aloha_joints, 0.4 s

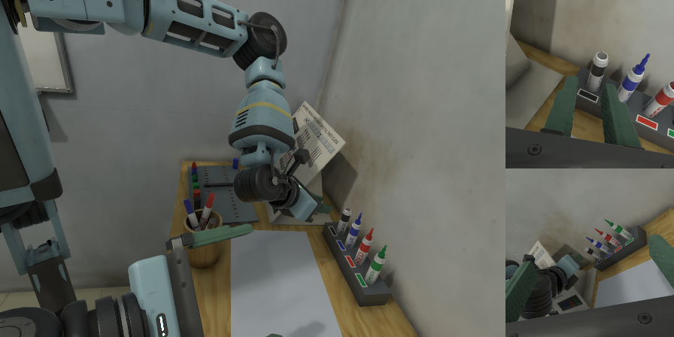R joints 61 -13 -73 58 120 -20 140, 420 332 244, 7 99 -10, 75 -12 -65, 110. L joints 26 84 -62 111 8 -90 -43, 267 657 137, 14 88 -45, 98 -18 -5, 24. Torso joints 489. Base. Camera 563 194 503, -68 55 -49, 58 81 11
[0.446, 1.466, -1.086, 1.929, 0.135, -1.564, -0.748, 0.22, 1.071, -0.234, -1.282, 1.020, 2.096, -0.344, 2.444, 1.00, 0.489, 0.000, 0.000, 0.000]

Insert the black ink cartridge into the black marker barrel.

[0.399, 1.878, -1.272, 2.123, 0.448, -0.843, -0.732, 0.22, 1.066, -0.236, -1.280, 1.016, 2.097, -0.346, 2.440, 1.00, 0.490, 0.000, 0.000, 0.000]
